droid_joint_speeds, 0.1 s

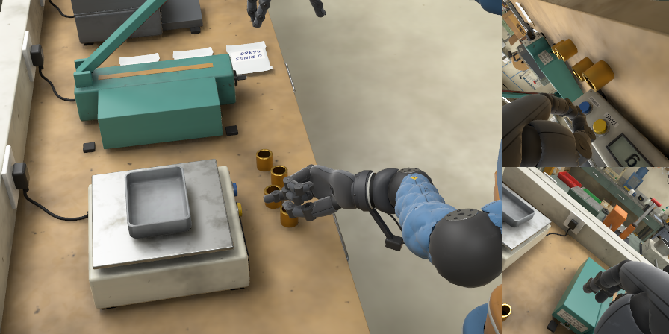R joints 75 62 -32 118 -110 103 -139, 490 -343 271, 0 0 -100, 100 0 0, 96, tips 17 -13 122, 29 106 124, 6 107 125, -18 107 121. L joints 96 18 -118 114 -9 -68 21, 566 -11 92, 97 17 -16, -14 98 16, 0, tips 35 -77 95, 29 -110 121, 6 -40 65, -13 -38 59. Torso joints 328. Camera 700 1014 1004, -7 -78 -62, -99 13 -5

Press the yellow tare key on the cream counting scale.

[0.01, 0.00, 0.00, 0.00, 0.00, 0.00, 0.00, 0.00, 0.000, 0.000, 0.000, 0.000, 0.000, 0.000, 0.000, 0.000, 0.000, 0.000, 0.000, 0.000, 0.34, 0.04, 0.20, 0.56, 0.44, -0.36, -0.16, 1.00, 0.000, 0.000, 0.000, 0.000, 0.000, 0.000, 0.000, 0.000, 0.000, 0.000, 0.000, 0.000, -0.002]
